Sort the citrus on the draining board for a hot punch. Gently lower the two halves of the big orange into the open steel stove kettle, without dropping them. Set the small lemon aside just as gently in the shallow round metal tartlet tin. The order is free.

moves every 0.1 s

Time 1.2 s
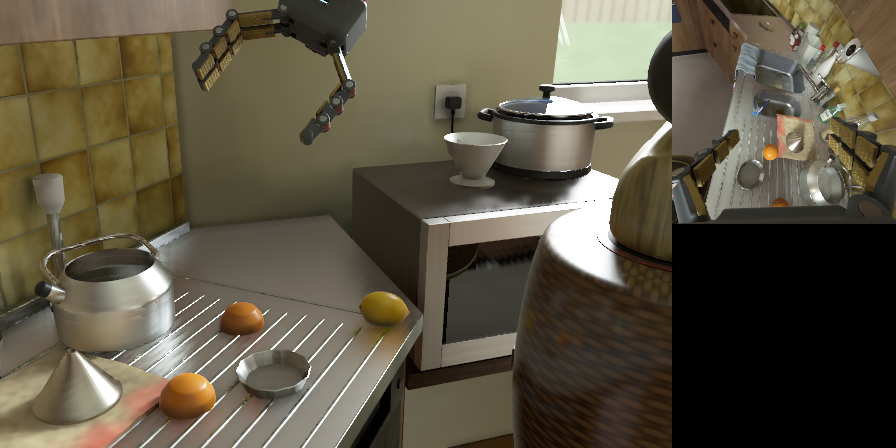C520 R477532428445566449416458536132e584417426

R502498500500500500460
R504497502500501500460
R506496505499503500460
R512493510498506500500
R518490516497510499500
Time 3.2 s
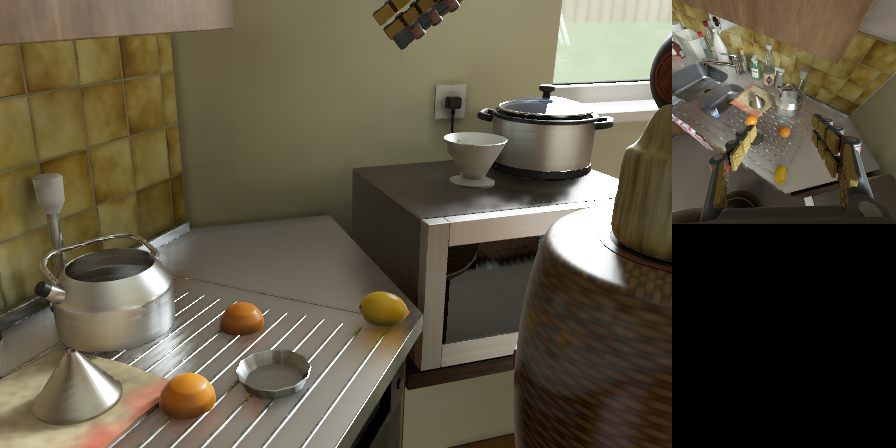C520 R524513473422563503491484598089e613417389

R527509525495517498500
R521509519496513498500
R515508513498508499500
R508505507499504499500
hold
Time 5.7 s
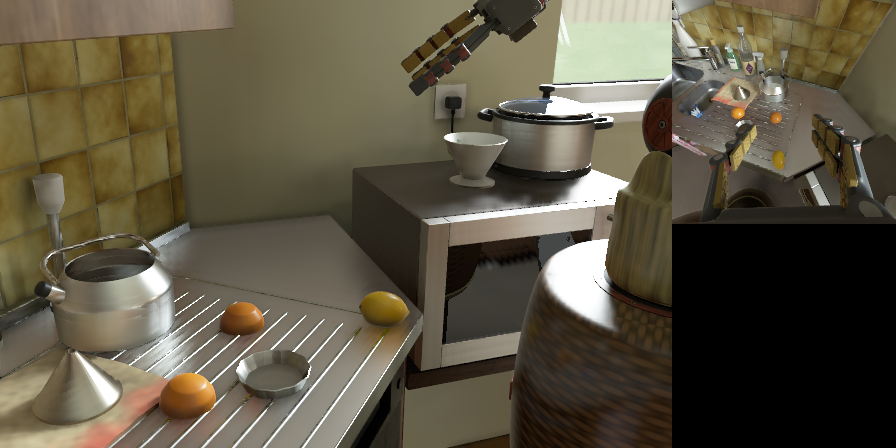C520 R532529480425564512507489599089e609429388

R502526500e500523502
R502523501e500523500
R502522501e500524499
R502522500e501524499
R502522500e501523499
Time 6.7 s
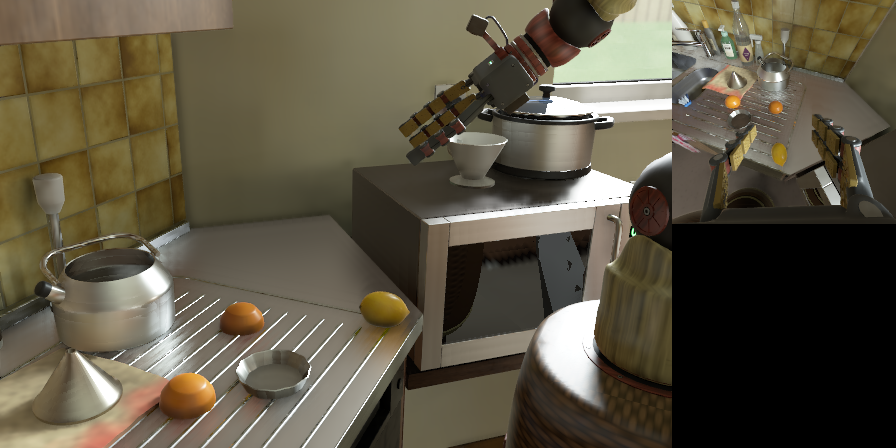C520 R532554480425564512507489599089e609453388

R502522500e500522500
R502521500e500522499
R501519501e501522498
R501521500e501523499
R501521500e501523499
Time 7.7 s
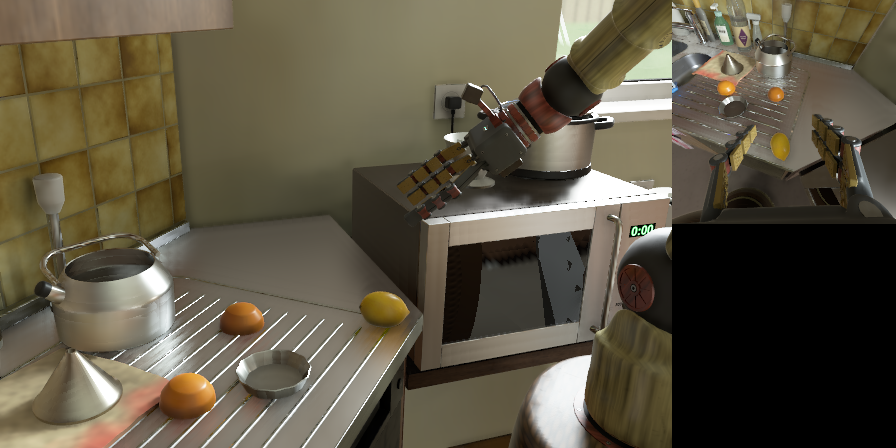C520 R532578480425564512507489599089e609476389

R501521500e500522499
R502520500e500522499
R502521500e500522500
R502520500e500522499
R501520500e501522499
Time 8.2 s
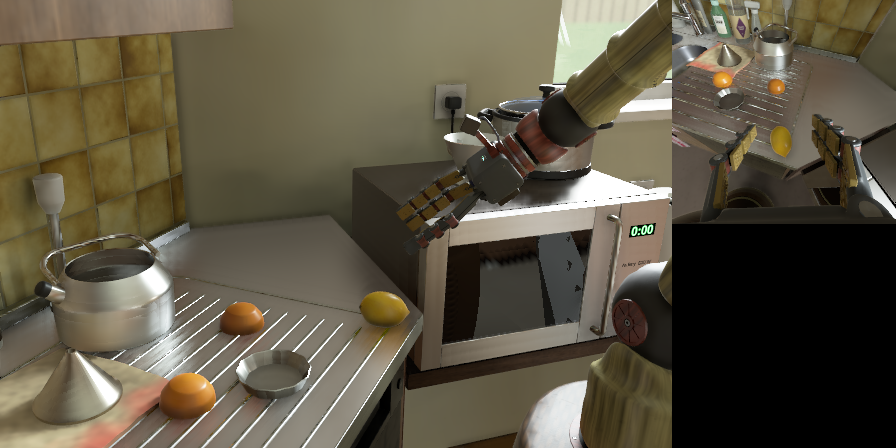C520 R532588480425564512507489599089e609487388

R501520500e501522499
R501521501e500522500
R502521501e500522500
R502521500e500522499
R501520500e501522499
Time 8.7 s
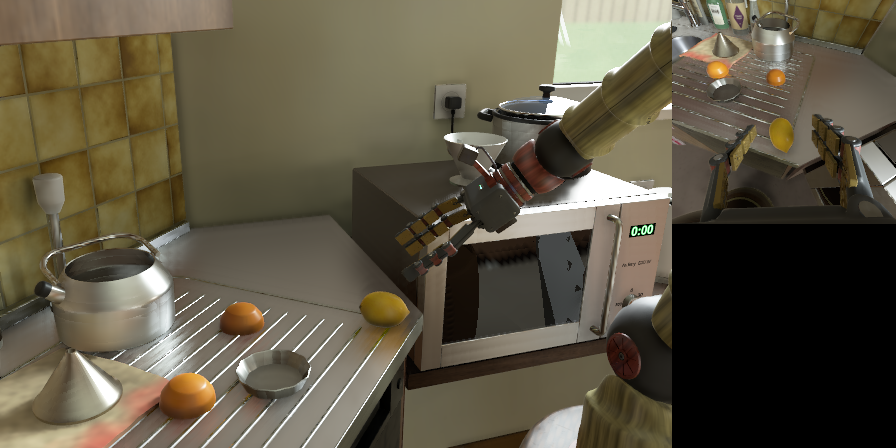C520 R532598481425564512507489599089e609498388

R501519500e501522498
R501516500e501522496
R502512500e501519496
R502508500e501512497
R501504500e500506498
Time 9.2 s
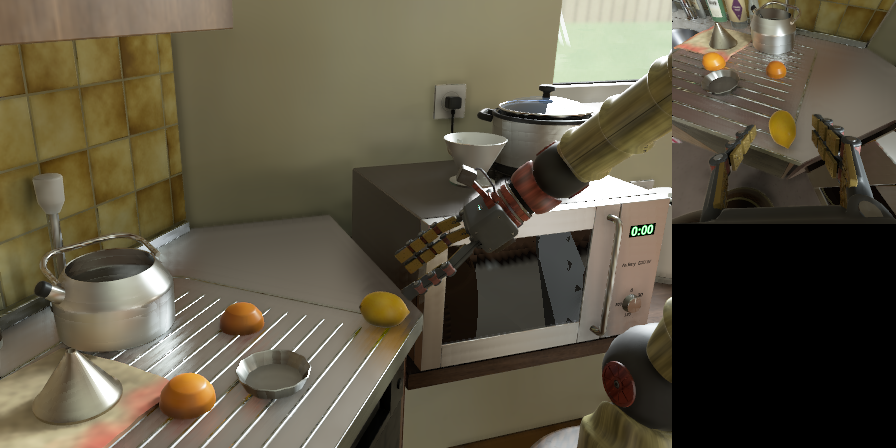C520 R532606480425564512507489599089e610508387

R501501500e500501500
hold
hold
hold
hold
R499502501
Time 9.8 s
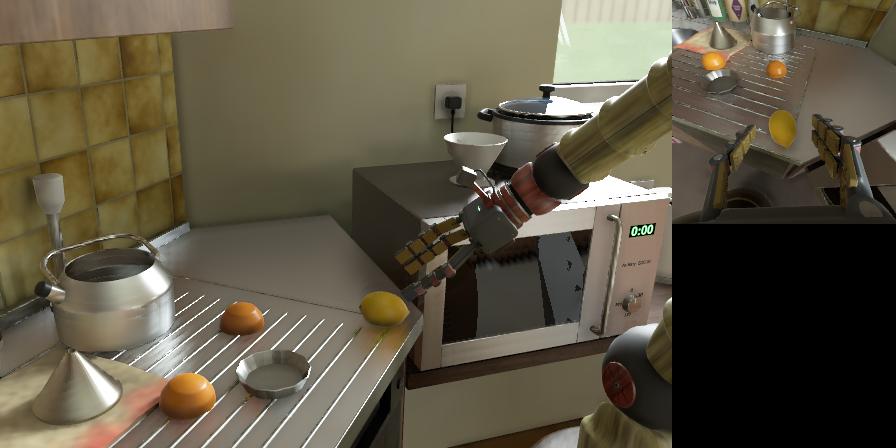C520 R532607480425564512507489599089e610508387

R497506501500501500500
R493513501e501504510
R489518501
R486521502
R485520503500500501465
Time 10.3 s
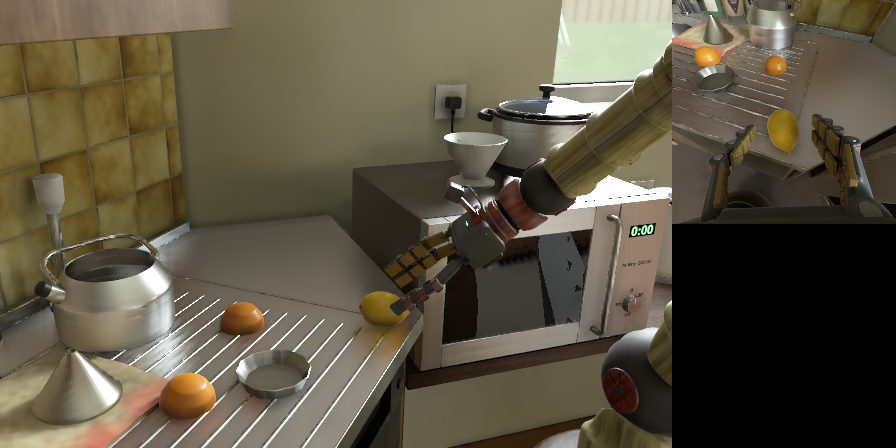C520 R527614481425565513508489599089e610509394

R488518502
R492514502
R496508501
R499504500
hold
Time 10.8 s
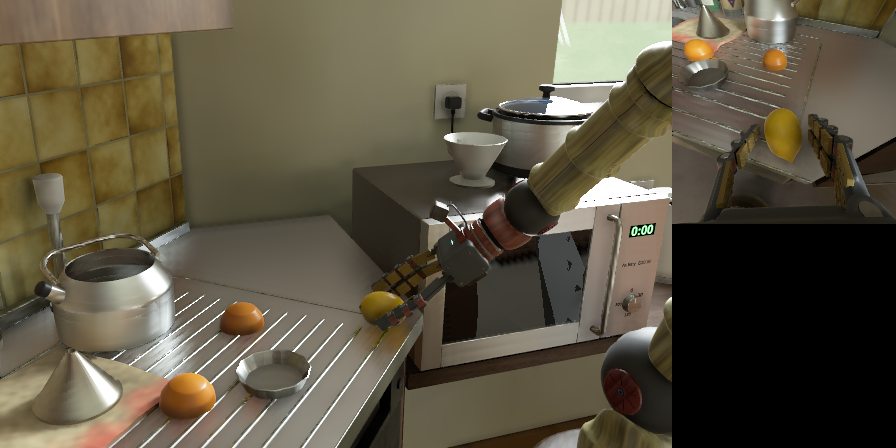C520 R522621482424564513508490599074e608509402

hold
hold
hold
hold
hold
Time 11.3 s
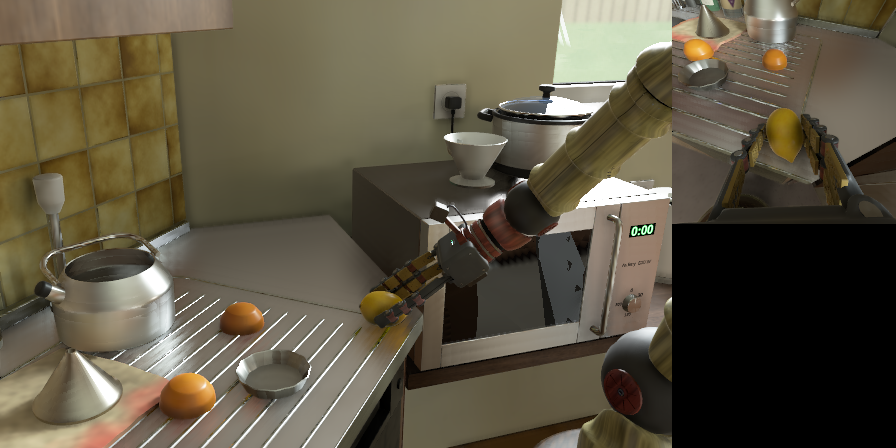C520 R522621482424564513508489599056e608509402

R499495499
R497490497500498500500
R492483491500495500500
R487479485500493500500
R479477478500491500500
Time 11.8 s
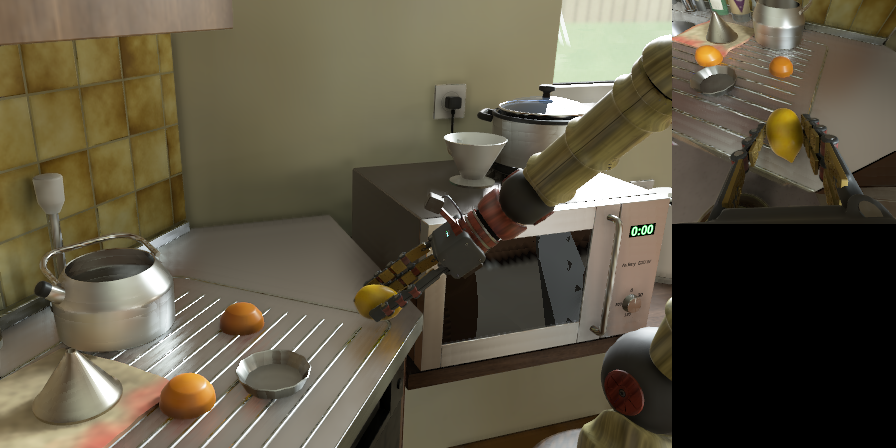C520 R519616478424564509502489599056e610508399

R473478472500489501500
R468482468500487501500
R466486465500487501500
R464492464499487501500
R464495463499487501500
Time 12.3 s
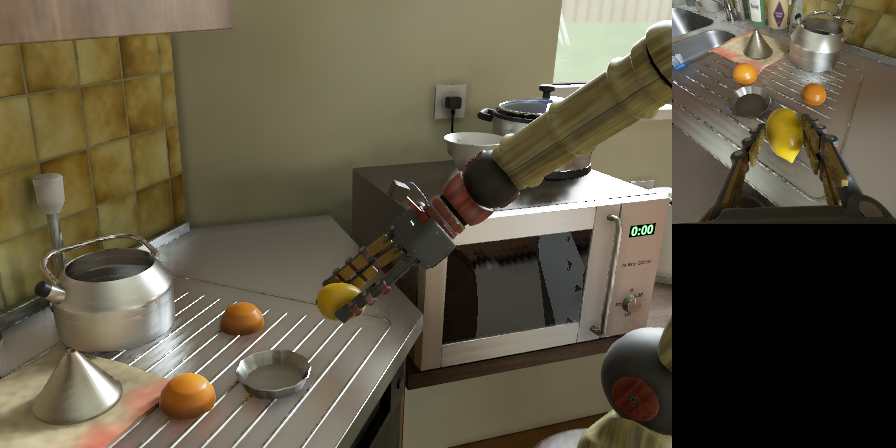C520 R505609464424565495484489598056e614507402

R464498463499487501500
R465501463500488501500
R469503468500489502500
R475504473499491502500
R484504482499494501500
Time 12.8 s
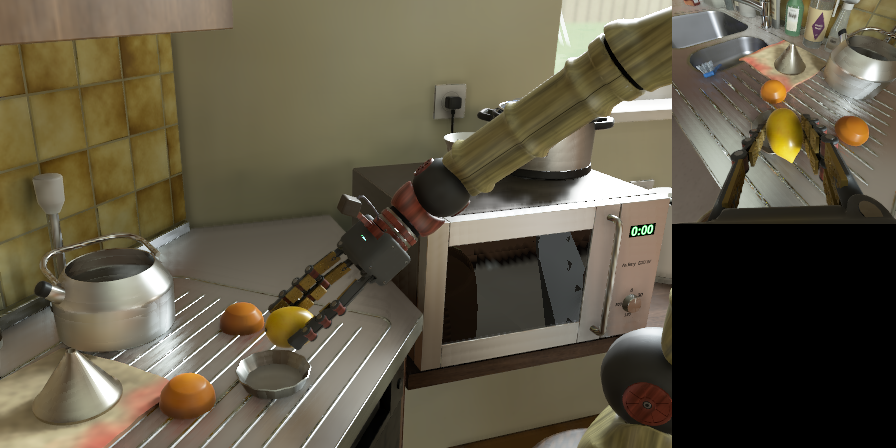C520 R487609446426564480465489593056e608506412

R491502489500496501500
R497500496
hold
hold
hold
hold
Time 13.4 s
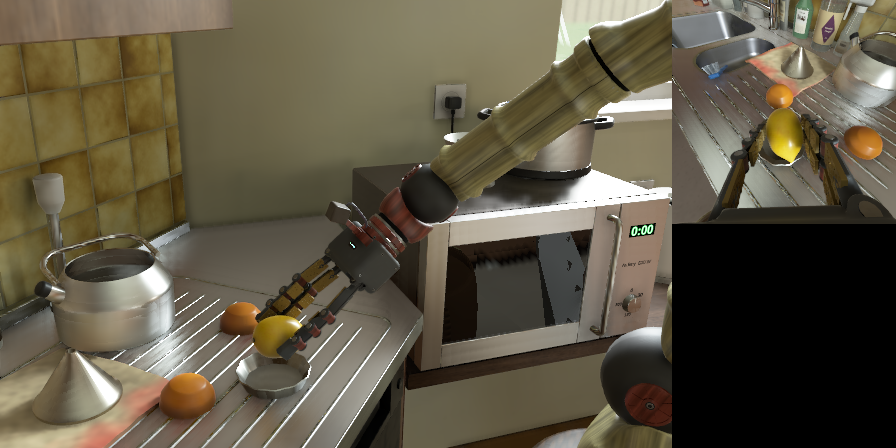C520 R483611442427564476461489591056e606506413

R500501500
R500504499
R498508497
R497510496
R497513496
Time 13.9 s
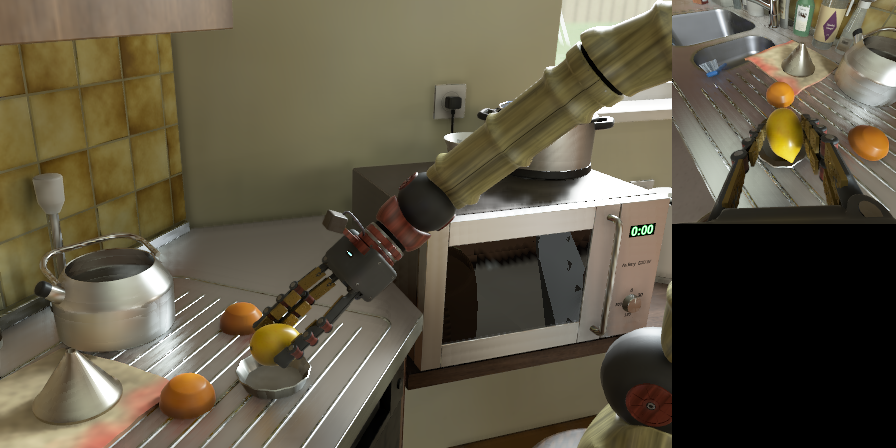C520 R482614441427564476461489591056e603507415

R498514496
R499511498
R501507499
R501503500
R502502500500500500509
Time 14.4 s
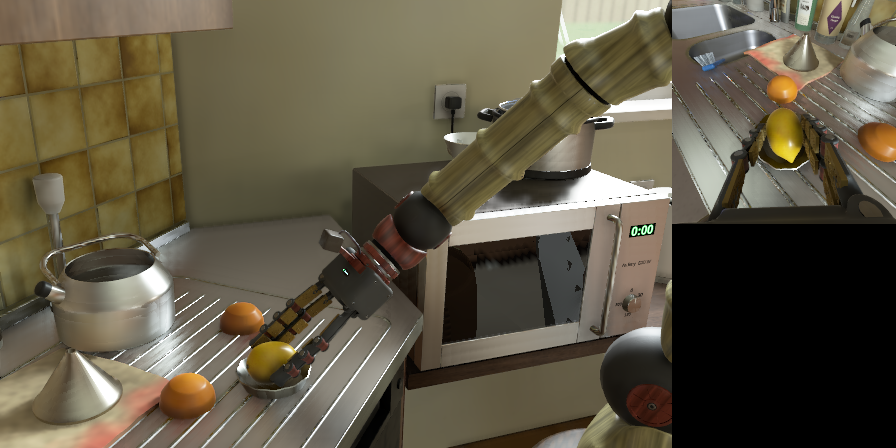C520 R481620440427563476461489591056e600508417

hold
hold
hold
hold
hold
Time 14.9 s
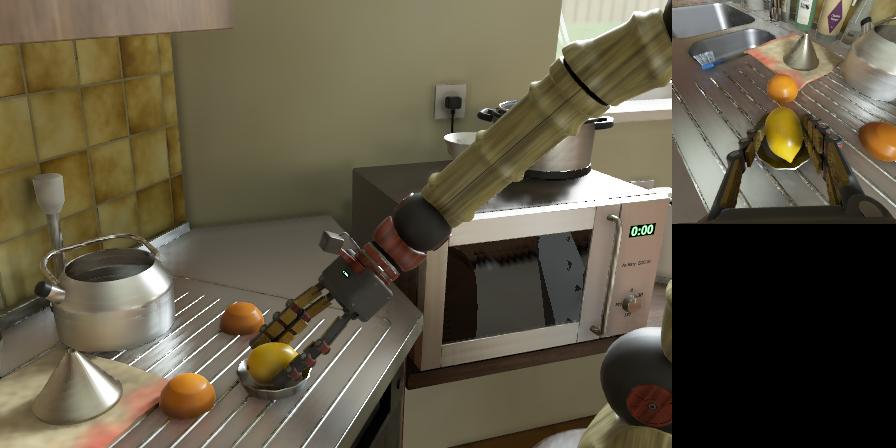C520 R481620440427564476461489591064e600508417

hold
hold
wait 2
R502494501
R502489501
R503481501500501499500
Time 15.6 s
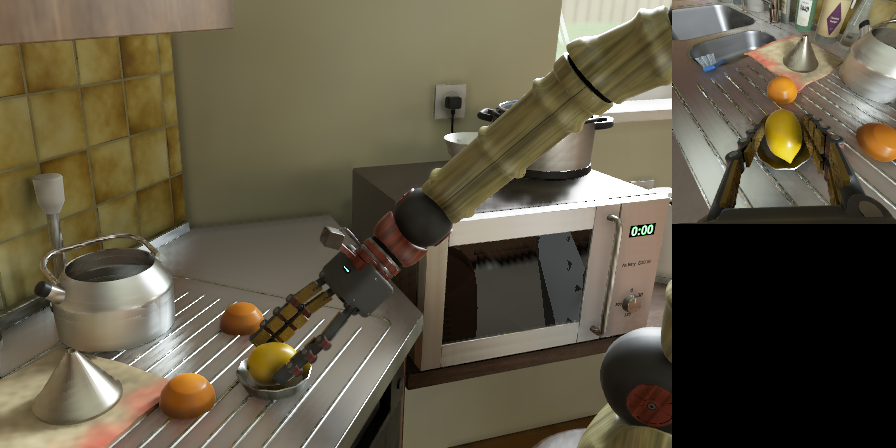C520 R481618440427564476461489591065e601508416

R502477500500502496500
R497475498500503492500
R490478495501505488528
R482485493501506486500
R476491490502507484500
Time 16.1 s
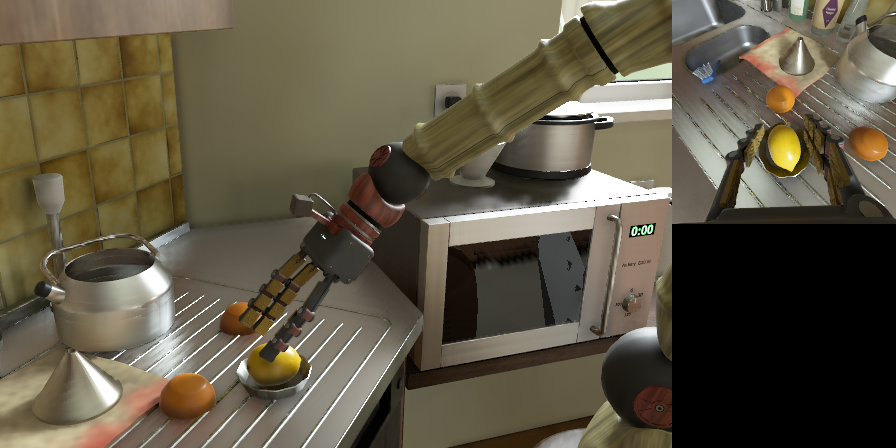C520 R477608438437576482466494594066e604504415

R473498489502508483500
R472500488502509483500
R474503488501509484500
R474504490502508484500
R477506491502508485500
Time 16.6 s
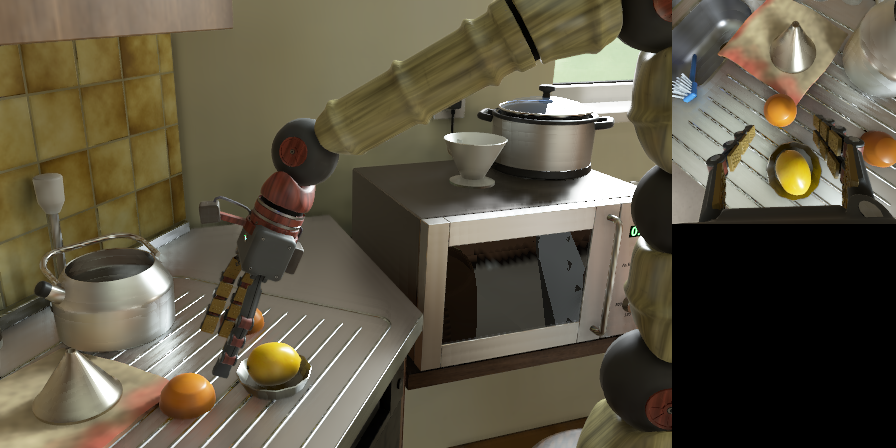C520 R462610432461592493479498598093e586503419

R480506492502507487500
R487504494501505491500
R492501496500503495500
hold
hold
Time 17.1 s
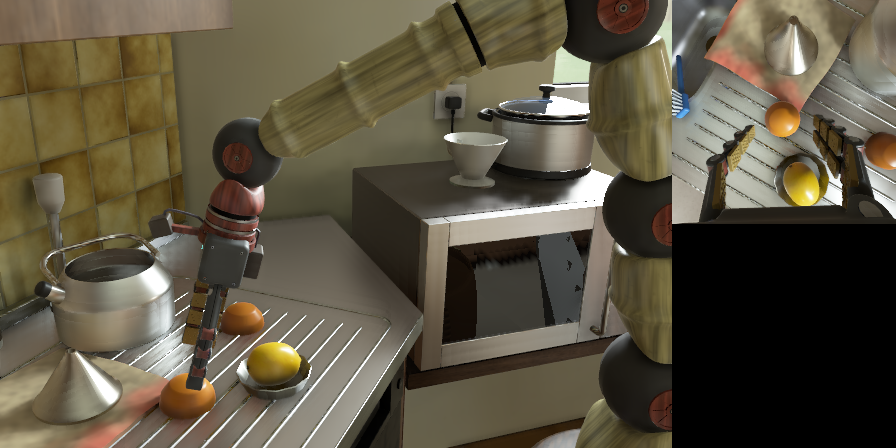C520 R457612429472596496485499599093e572505420

hold
R501499500500500500500
hold
hold
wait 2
R501500501
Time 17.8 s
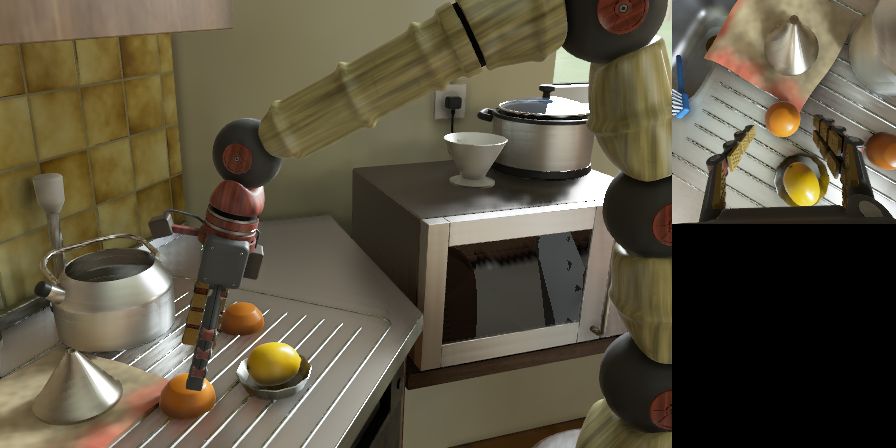C520 R457612429472596496485499599093e572505420

R500504500
R499509500
R499513499
R499516499
R499516499500500500473
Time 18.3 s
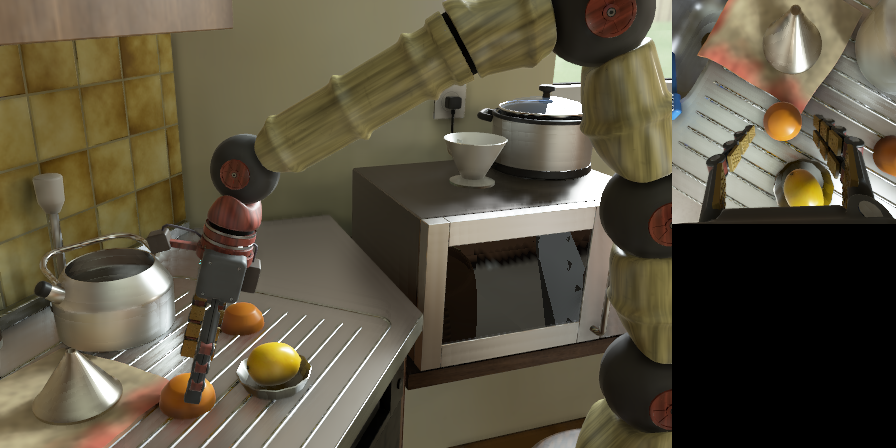C520 R455618429472596496485500599093e569507420

R500514499
R500510499
R501506500
R501502500
hold
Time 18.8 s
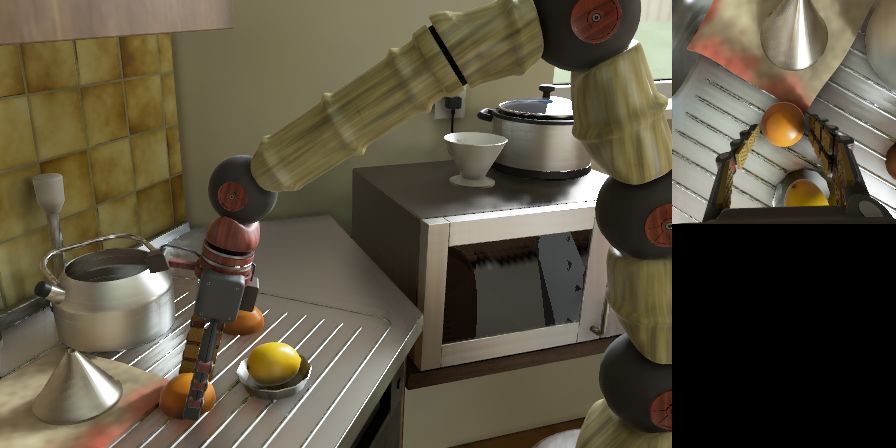C520 R455623428472596496485500599075e566508420

hold
hold
hold
hold
R501494501499499502500
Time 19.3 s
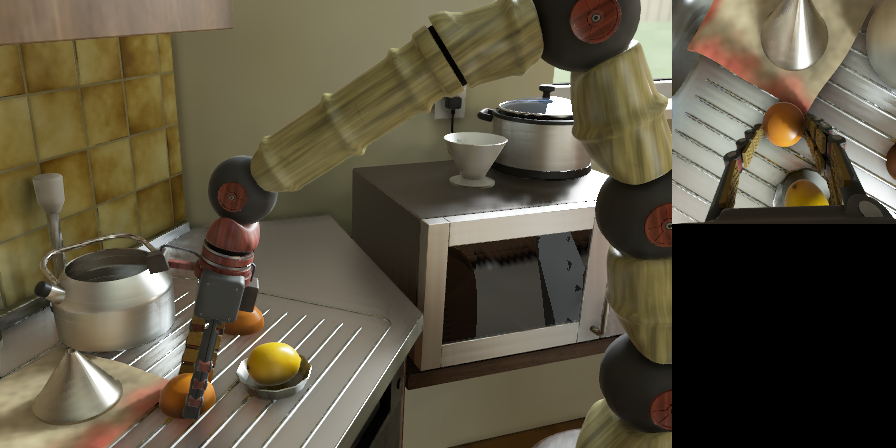C520 R455623428472596496485500599067e566508420

R500489503499497504500
R498481506498495507500
R495474509497493510500
R491468514495491513500
R487466520495489514500
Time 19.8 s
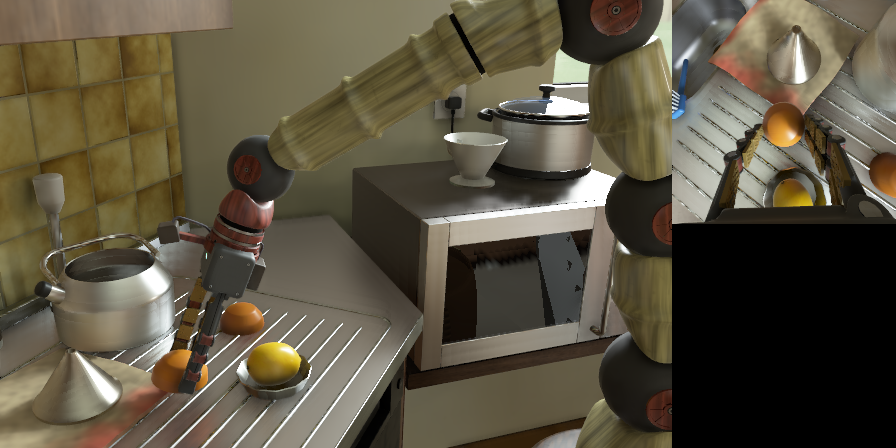C520 R452614432460591489476501597067e573506422

R483466526494487514500
R480468531494487513500
R477471536494486512500
R475472539495485511500
R474475542496484509500
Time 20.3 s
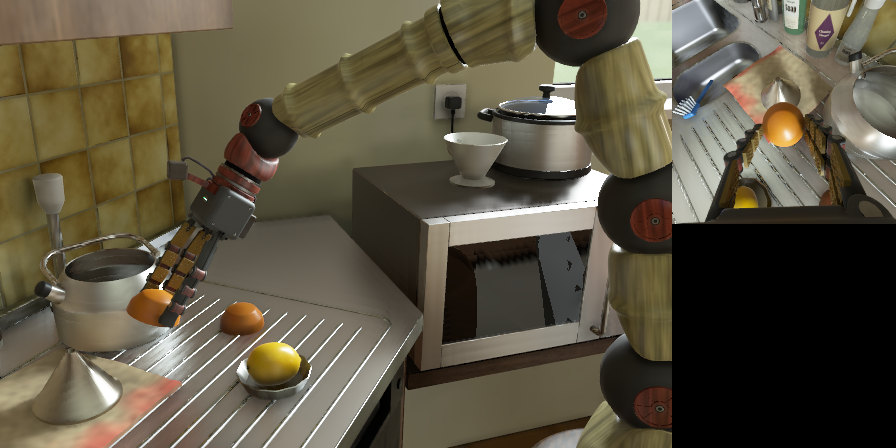C520 R441599447447579469453503588067e568508430

R473478543497484506500
R472483545499485503500
R472486546501485500500
R472491547503484498500
R472495547505484497500
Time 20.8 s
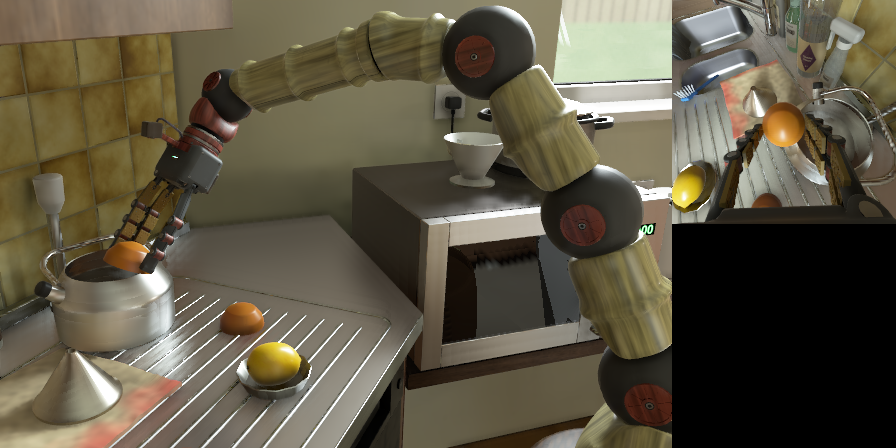C520 R427591470456577455430502572067e547521448

R474500543506486497500
R478502537507488497500
R485503526505491498500
R491502516504495499500
R497501507502498500500
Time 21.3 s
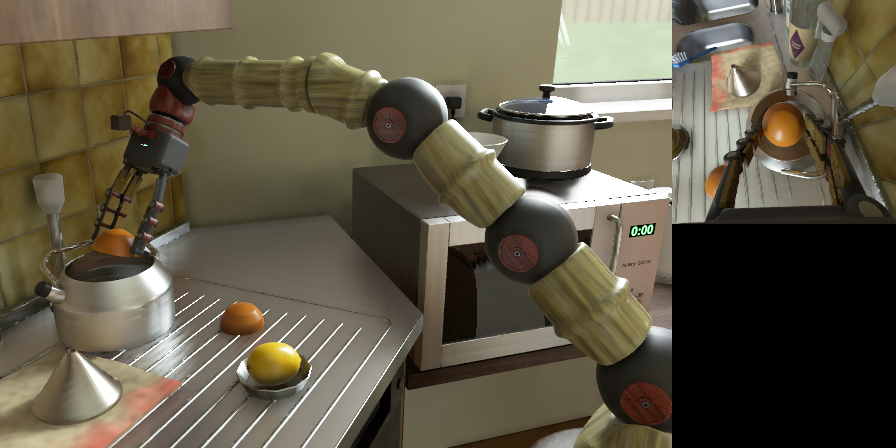C520 R416593487469584455418501557067e527542462

Re492507504
hold
hold
hold
hold
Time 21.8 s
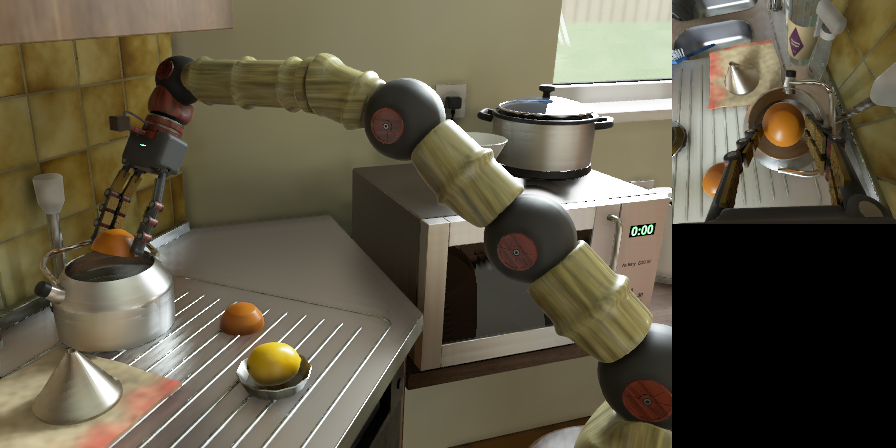C520 R416593487469584455418500557067e527542462

hold
hold
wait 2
R501500498
R500504497501500499500
R498510493503500498500
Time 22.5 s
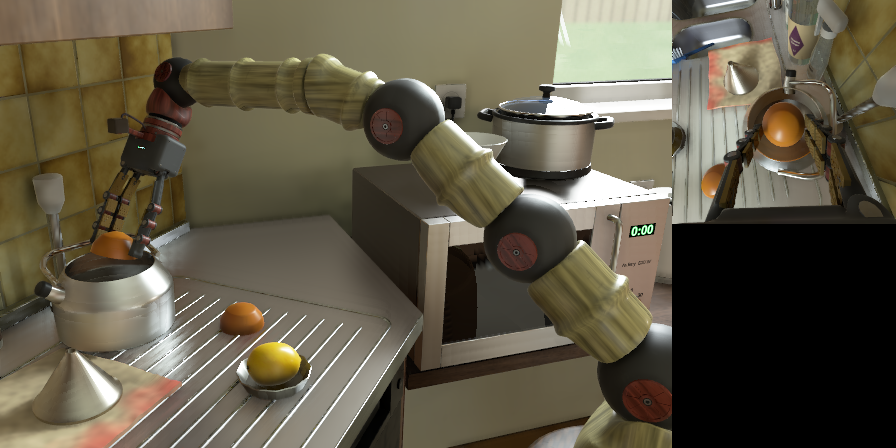C520 R416594486470585456418500557067e526541462

R496515491505500497500
R495521487506500496500
R494524486506500496500
R494527485506500496500
R493527487506500497500
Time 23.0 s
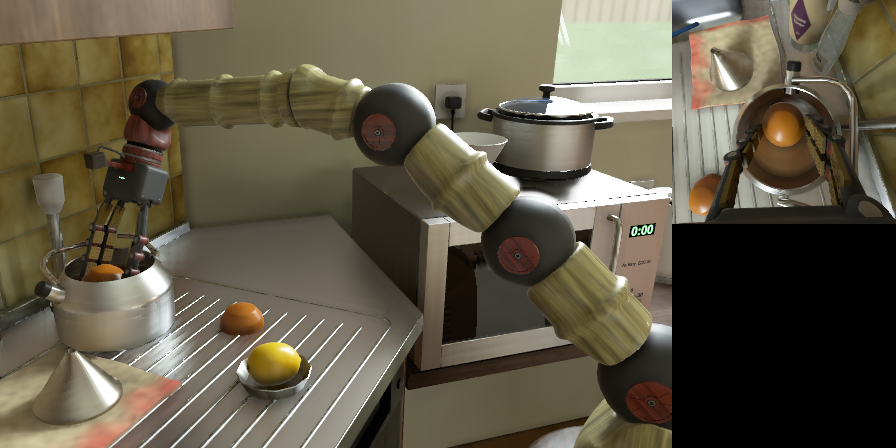C520 R412605480475590464418500557067e523542457

R494527488505500497500
R495526489504500498500
R496524491503500498500
R497519493
R498513495501500499500
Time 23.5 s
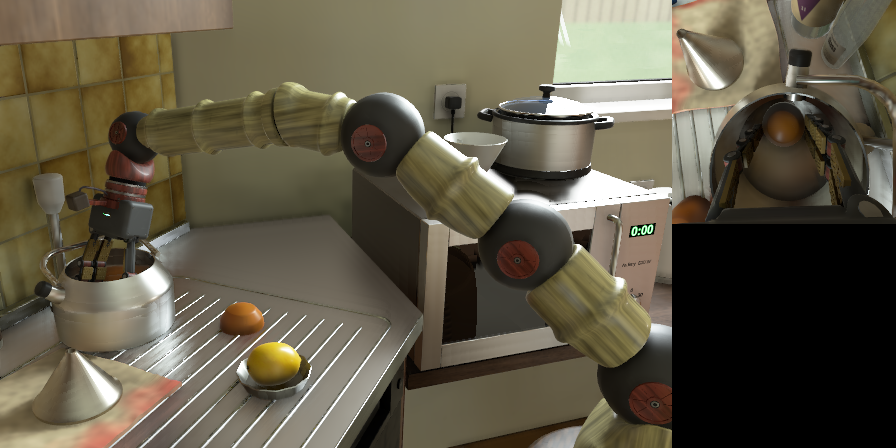C520 R409619475479593470418500557067e519545453

R499508496
R500503498
R502501499500500500509
R502500500
hold
R502500500500500500500
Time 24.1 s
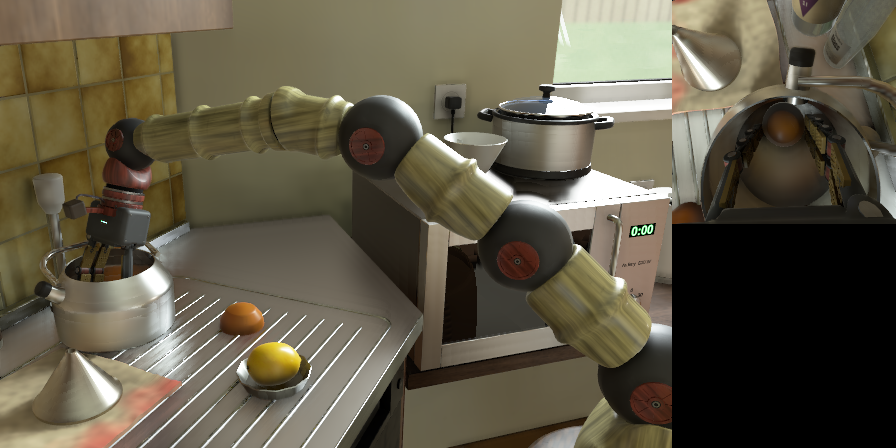C520 R408621474480593471418500557067e518546452

hold
hold
hold
hold
hold
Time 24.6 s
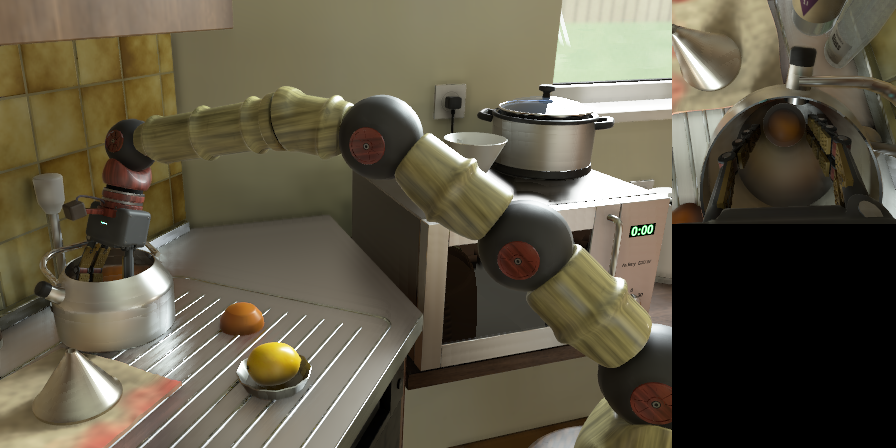C520 R408622474480593471418500557076e518546452

hold
R502499500
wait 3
R502495502
R504489504499500501500
R506479507498500502500
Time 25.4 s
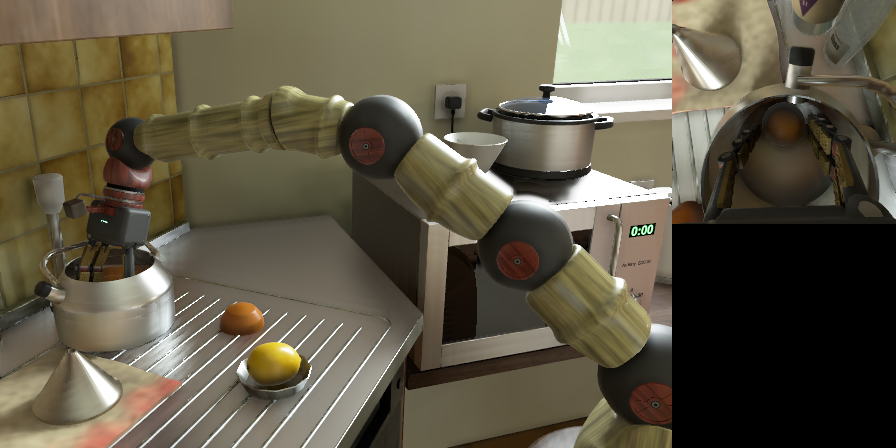C520 R408620475479593470418500557076e519545453

R509470510497500502500
R511463513495500503500
R513460516494500504500
R515459517492500506500
R519460516491500506500
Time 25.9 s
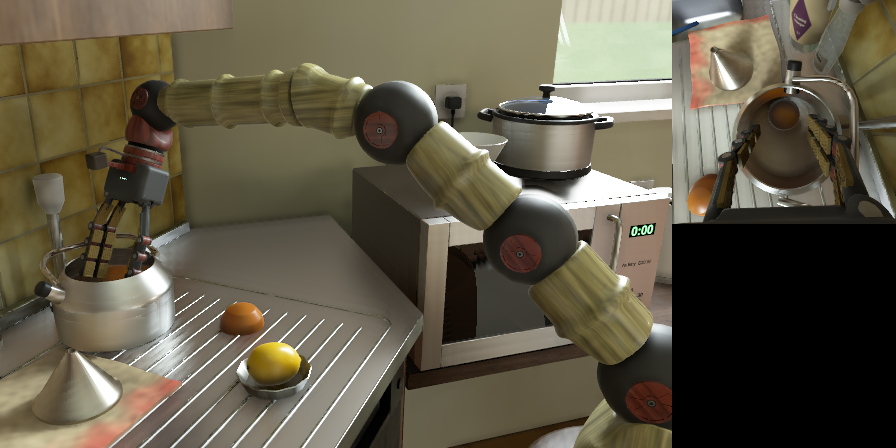C520 R413603481474589463418499557076e524541457

R526468512492500505500
R533475507495500503517
R541487500500499500500
R547496495504499497500
R548505492508499494500
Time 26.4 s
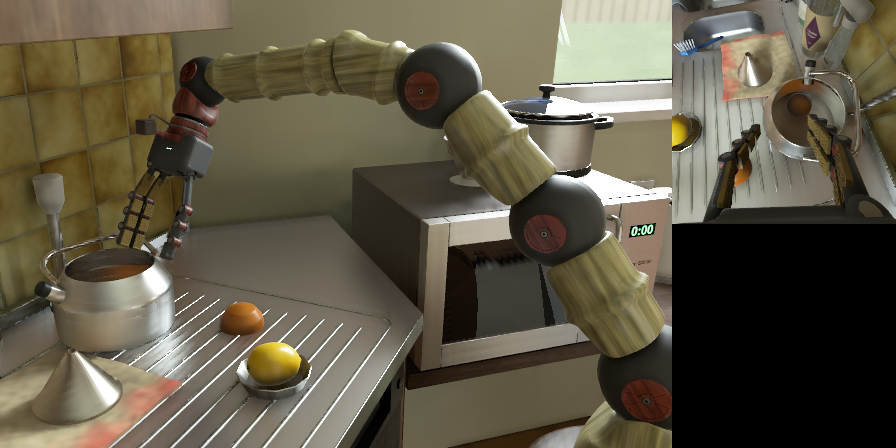C520 R430594484471586458417499556076e539528456

R544510492511499492500
R537512492514499490500
R533513494515500489500
R528513495516500488500
R525513496516499488500
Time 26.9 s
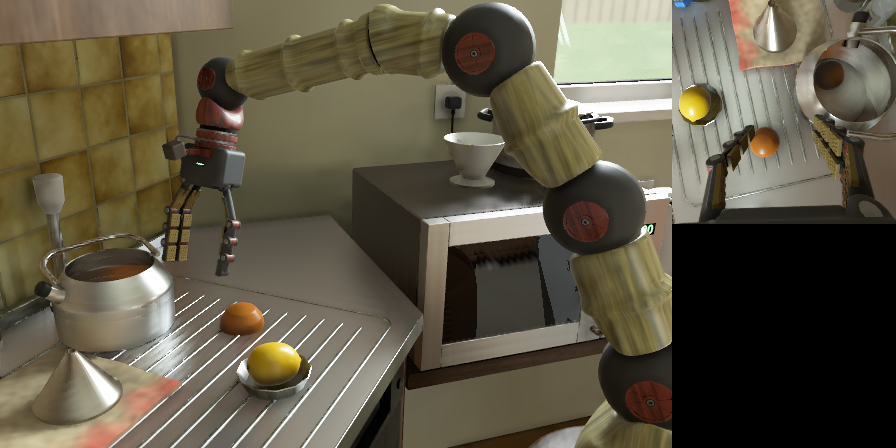C520 R447600481483595476417499556093e549517445

R522513496517499488500
R520513497517499489500
R519513498517500489500
R517513499516500489500
R514512499514499490500
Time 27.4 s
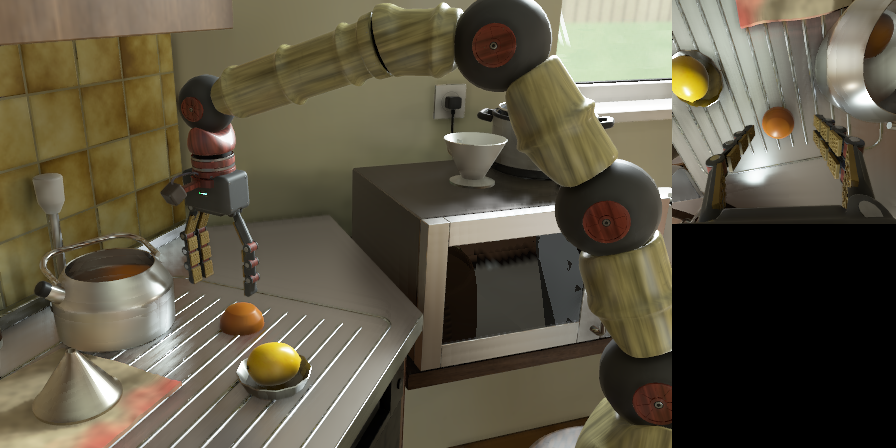C520 R458608479504600506417499556093e550515437

R512509499512499491500
R509506499509500494500
R506503500506500496500
R503501500503500498500
hold
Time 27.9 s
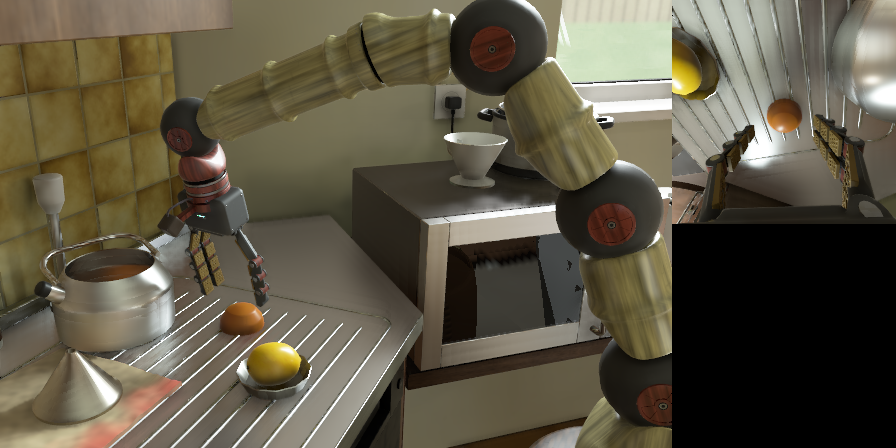C520 R461612479513597520417500555093e548516433

hold
hold
hold
R502501501
R502504501
R502510501
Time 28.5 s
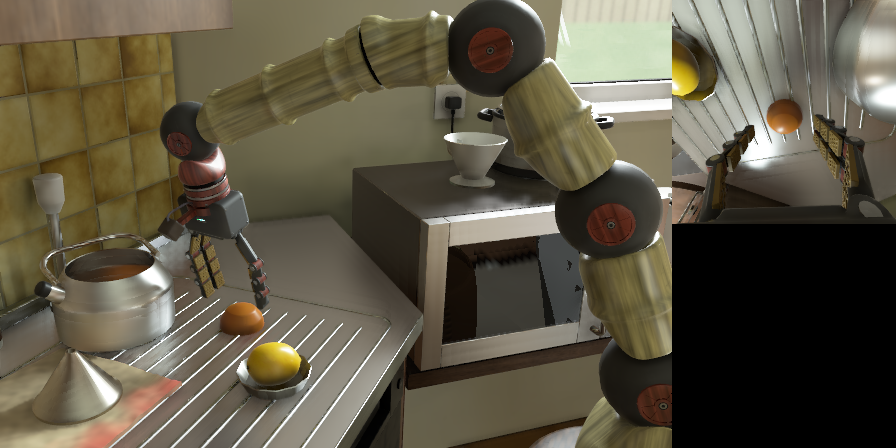C520 R461613479513597520417500555093e548516434

R502514502
R502517502
R502517502500500500472
R502514501
R502510501
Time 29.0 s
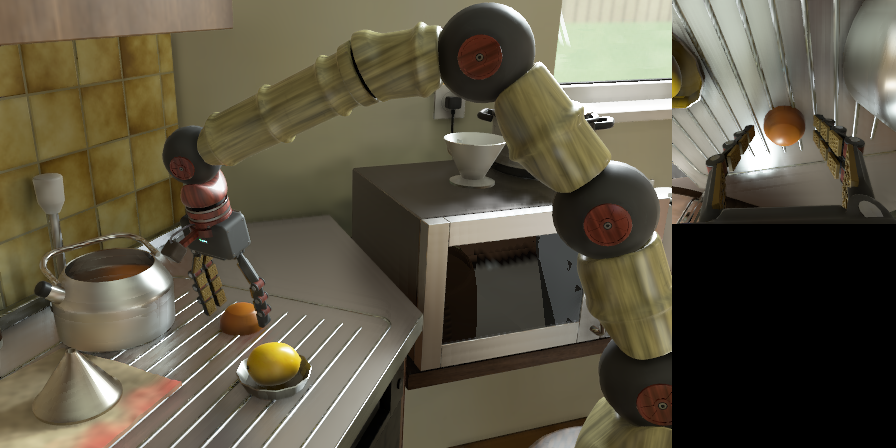C520 R462621480514597520417500555093e546518435

R502506501
R502503501
hold
hold
hold
